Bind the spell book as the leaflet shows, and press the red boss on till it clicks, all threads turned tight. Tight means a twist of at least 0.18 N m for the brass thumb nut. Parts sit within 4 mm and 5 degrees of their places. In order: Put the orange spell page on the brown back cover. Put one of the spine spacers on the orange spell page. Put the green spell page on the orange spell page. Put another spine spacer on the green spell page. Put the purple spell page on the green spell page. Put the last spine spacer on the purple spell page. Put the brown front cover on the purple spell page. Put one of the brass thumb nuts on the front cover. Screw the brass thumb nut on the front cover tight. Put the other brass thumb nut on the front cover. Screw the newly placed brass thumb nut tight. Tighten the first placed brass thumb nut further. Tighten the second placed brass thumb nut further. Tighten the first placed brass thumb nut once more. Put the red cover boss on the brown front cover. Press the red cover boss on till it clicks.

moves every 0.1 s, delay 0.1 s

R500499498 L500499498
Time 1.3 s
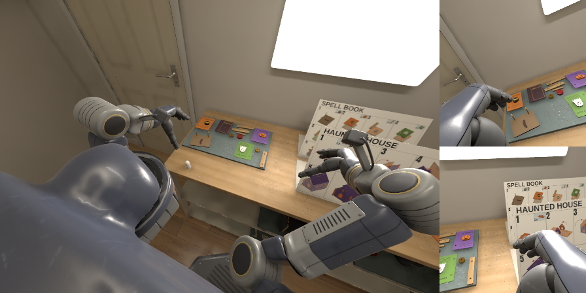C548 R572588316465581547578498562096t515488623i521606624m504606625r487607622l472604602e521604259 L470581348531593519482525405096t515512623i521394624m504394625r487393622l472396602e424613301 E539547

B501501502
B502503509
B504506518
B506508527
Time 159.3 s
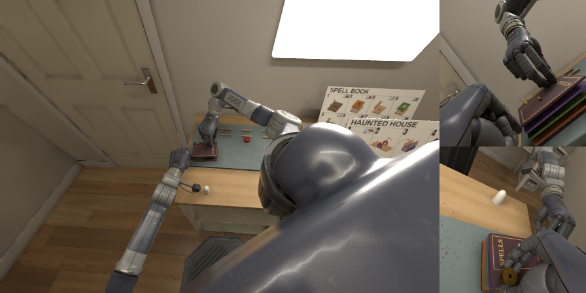C552 R494637369500600500437500422021t515528625i524564626m507565626r490541566l479539559e562589336 L468642351512574566487567427000t521456580i518452624m506457574r490460566l478461560e433627225 E459552

R501499498500550500500r500500497l500500497
R500499498501550500500t501506498i500495499m500494498e530521465
R500499498500550500500t501507499m499493498r500500497
R500499497500550500500t501508499m499492498r500500497l501501498
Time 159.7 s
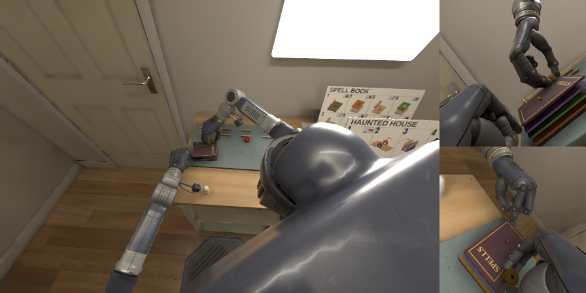C552 R494637369501600500401501486018t514529624i524561625m507564626r490541563l479539557e574598321 L468642352512574566487567427000t521456580i518452624m506457574r490460566l478461560e433627225 E459552

R500499497500550500500t502510498i499497499m499493497l501501498e513517471
R499499497500550500500t502508498r500500497l501501498
R499499498500550500500t501506499i500499500m500494498l500500498
R499499498500551500500t501504499m500495499r500501498l500501498
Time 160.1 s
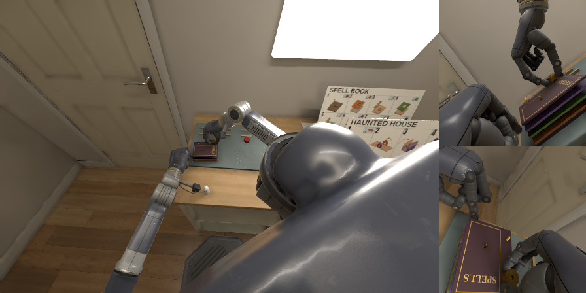C552 R494637369500600500418500557017t515529624i523560625m506563626r490541560l479540554e576606310 L468642352512574566487567427000t521456580i518452624m506457574r490460566l478461560e433627225 E459552

R499499498500551500500t500503499i500501500m500496499
R499499498500550500500t501502499r500501501l500500501
R499500499500551499500t500501500i500499500r500500502l500500502
R499501499500551499500r500499503l500499503e458507520
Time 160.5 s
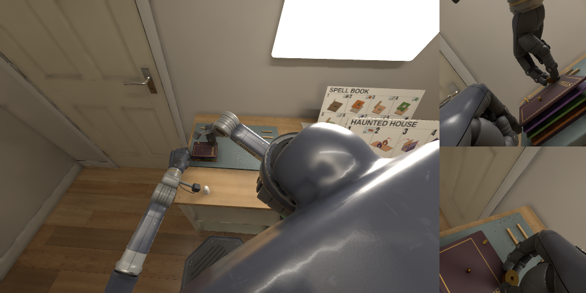C552 R494637368499600500480500598016t515530624i523561625m506561626r490542559l479540553e562616310 L468642352512574566487567427000t521456580i518452624m506457574r490460566l478461560e433627225 E459552

R500501499500547499500r500499503
R501500498500530498500t500502500m500498500l500499502
R500500497r500500502l500500502
Rt500501500
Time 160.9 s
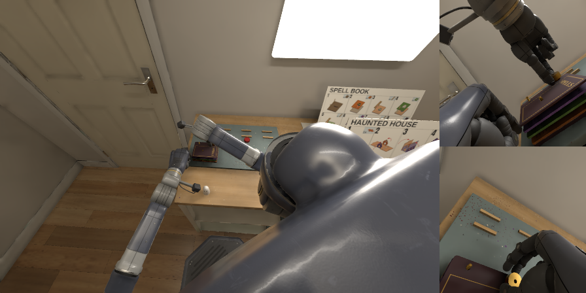C552 R494637368500600500534500594015t515530624i524559625m506561626r490541562l479539556e552617315 L468642352512575566487567427000t521456580i518452624m506457574r490460566l478461560e433627225 E459552

Rt500501500m500498499
Rr500500501l500500501
R500499499500500500500t500500499m500499499
Rt500497500i500505500m500504500r500500502
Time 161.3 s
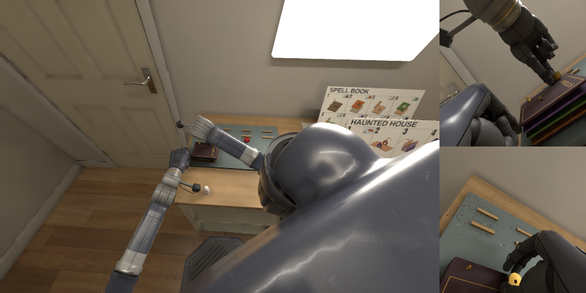C552 R494637368500600500534500594013t515531624i524559625m506560625r490541564l479540558e551616316 L468642352512574566487567427000t521456580i518452624m506457574r490460566l478461560e433627225 E459552

Rt500492500i500511500m500510500l500499501
Rt500491500i500512500m500511500r500500502l500500501
Rm500508500l500500501
Rt500497500m500504500
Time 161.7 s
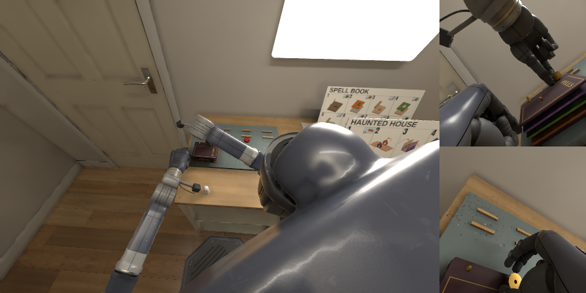C552 R494637368500600500534500594031t515523624i524570625m506569625r490541566l479539559e551616316 L468642352512574566487567427000t521456580i518452624m506457574r490460566l478461560e433627225 E459552

hold
hold
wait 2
R502499498
R507499496
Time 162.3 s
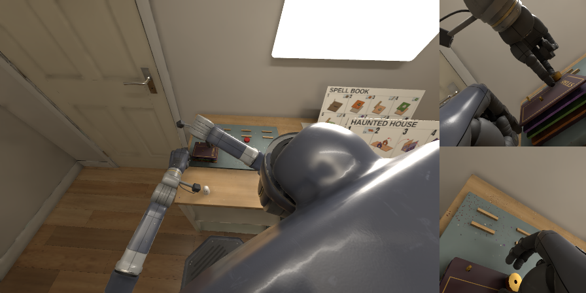C552 R494637368500600500534500594035t515522624i524572625m506572625r490541566l479539559e552617316 L468642352512574566487567427000t521456580i518452624m506457574r490460566l478461560e433627225 E459552

R510499496500490500500
R506499498500471500500e529499484
R502499499500456500500e538494483
R500499498500450500500
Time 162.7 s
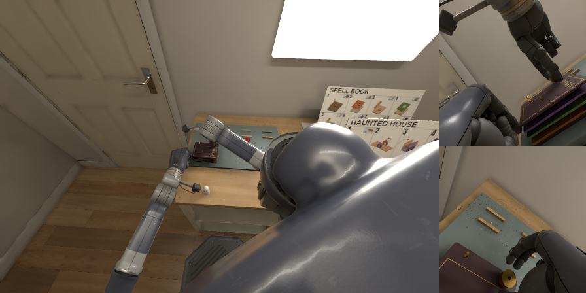C552 R496637368500600500497500600035t515522624i524572625m506572625r490541566l479539559e563616309 L468642352512574566487567427000t521456580i518452624m506457574r490460566l478461560e433627225 E459552

R500499498500450500500e537484491
R500499499500450501500
R500499499500450501500
R500499499500450501500
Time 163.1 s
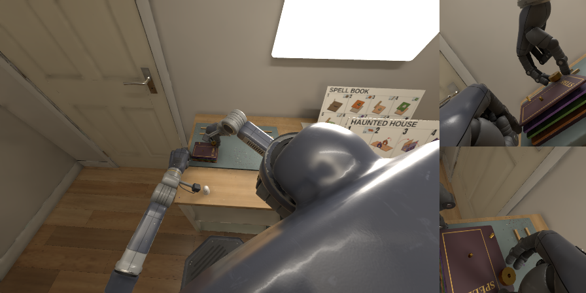C552 R496637367501600500429501570035t515522624i524572625m506572625r490541566l479539559e577607307 L468642352512574566487567427000t521456580i518452624m506457574r490460566l478461560e433627225 E459552

R500499500500449500500
R499498500500449501500
R499498500500450501500
R499498499500450500500
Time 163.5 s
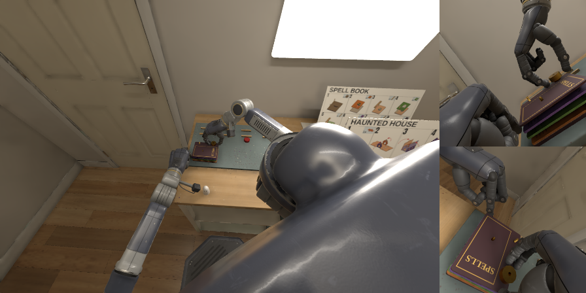C552 R496637368501600500400501502035t515522624i524572625m506572625r490541566l479539559e578597318 L468642352512574566487567427000t521456580i518452624m506457574r490460566l478461560e433627225 E459552

R499499498500450500500
R500499499500450501500e470479536
R500499499500449501500
R500499499500449500500
